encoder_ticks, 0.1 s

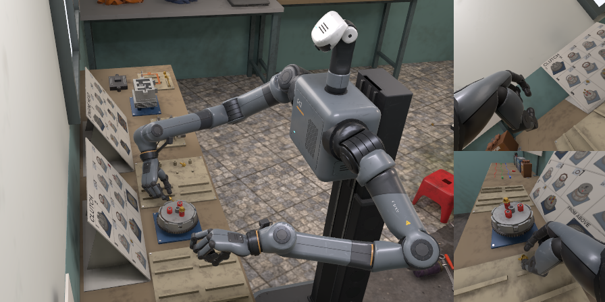R joints 32 39 -26 80 86 -83 -21, 545 -175 31, -50 18 -85, 55 82 -14, 7, tips 17 30 123, 25 63 124, 6 44 74, -13 40 66. L joints -24 56 -3 129 -6 -19 57, 529 306 198, 64 -12 -75, -74 14 -66, 13, tips 17 -26 108, 26 -67 110, 6 -44 75, -13 -40 67. Torso joints 711. Base. Camera 731 1221 1154, -23 -80 -55, -97 25 4
2414,2487,1748,2960,3028,1104,1806,7,17,30,123,25,63,124,6,44,74,-13,40,66,1777,2686,2011,3514,1985,1836,2693,13,17,-26,108,26,-67,110,6,-44,75,-13,-40,67,711,0,0,2048

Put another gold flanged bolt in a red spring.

2412,2481,1744,2948,3023,1111,1795,10,17,28,123,25,66,125,6,44,75,-13,41,67,1777,2686,2011,3514,1985,1836,2693,13,17,-26,108,26,-67,109,6,-44,75,-13,-40,66,711,0,0,2048
